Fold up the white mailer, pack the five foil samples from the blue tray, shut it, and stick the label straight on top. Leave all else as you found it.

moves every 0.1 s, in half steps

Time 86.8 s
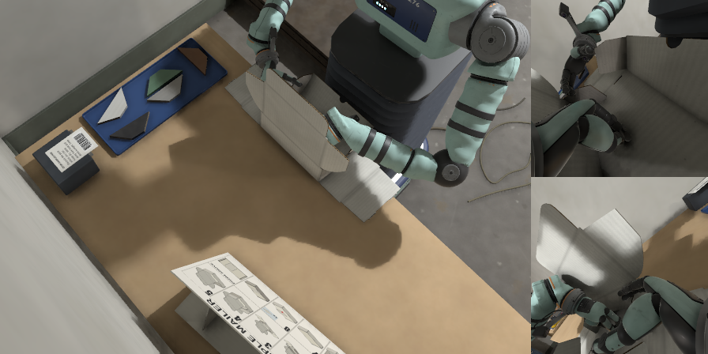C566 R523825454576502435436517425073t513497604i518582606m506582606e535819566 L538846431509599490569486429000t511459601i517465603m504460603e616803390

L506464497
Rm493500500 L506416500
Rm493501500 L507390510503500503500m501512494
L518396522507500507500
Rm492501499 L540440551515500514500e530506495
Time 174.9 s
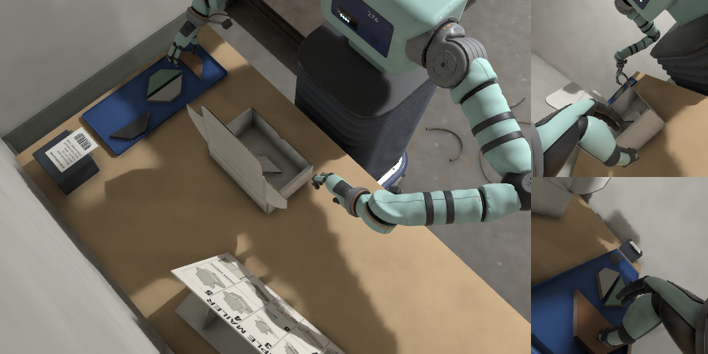C566 R451838494491599492427488433052t513508605i518573605m503573605e522819562 L545810378481597518571526434040t512487605i517434605m503435605e639764361

R516506531517500483500
R507524516508500491500
R502532504503500497500
R502526501
R502514501
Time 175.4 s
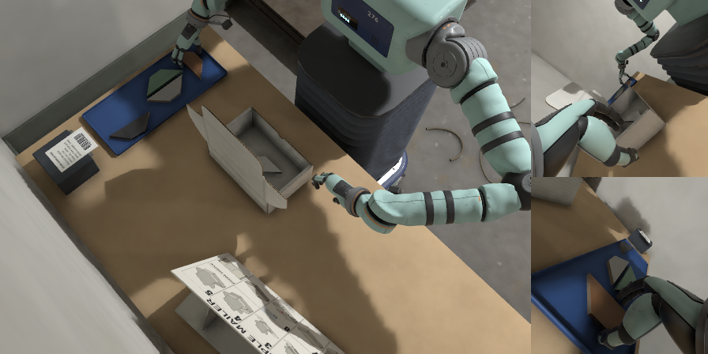C566 R453844497498600498427497432054t513506605i518573605m503573605e522817563 L545810378481597518571526434040t512487605i517434605m503435605e639764361

R502504501t500500499
hold
hold
hold
Rt500506500i500495500m500495500
hold
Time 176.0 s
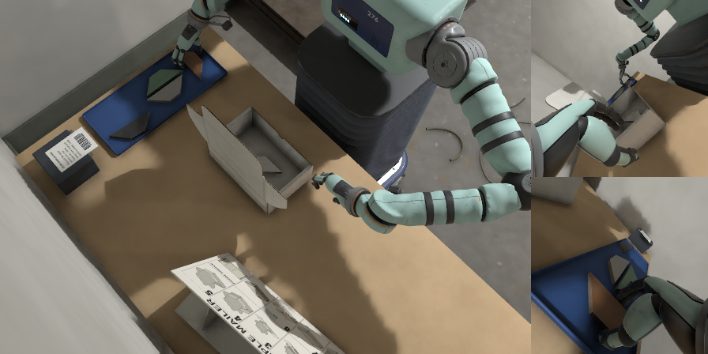C566 R453844497498600498426497432050t513508604i518571605m503571605e522817563 L545810378481597518571526434040t512487605i517434605m503435605e639764361

Rt500506500m500495500
Rt500505500i500495500m500495500
Rt500504500i500495500m500495500
Rt500499500i500495500m501500500
Rt500503500i500499500m500499500
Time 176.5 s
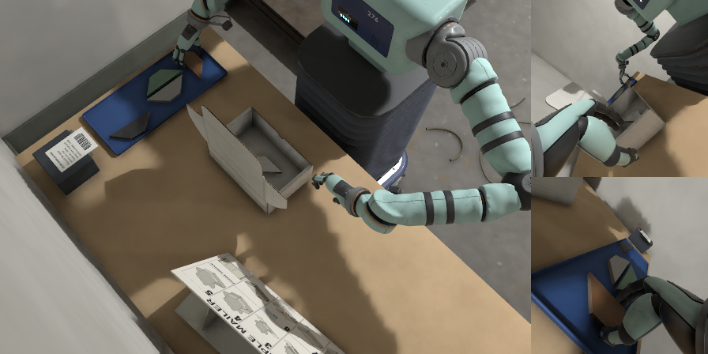C566 R453844497498600498426497432043t513510604i518566606m504566605e522817563 L545810378481597518571526434040t512487605i517434605m503435605e639764361

Rt501509499i500497499m500498499
Rt501515498i500494499m500496499
Rt501513498i500493499
Rt501513498i500492499m500495499
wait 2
R500470500
